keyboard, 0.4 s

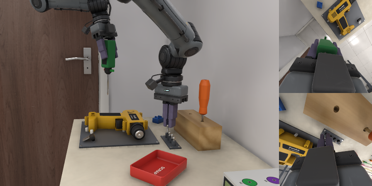R 101 251 802, 0 100 0, 79 0 -61, 8. L -118 57 1046, 24 95 -22, -64 -1 -77, 46. Base. Camera 297, 0 19 98, 100 -2 0

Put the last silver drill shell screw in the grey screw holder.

R> f5 x8 L> x9
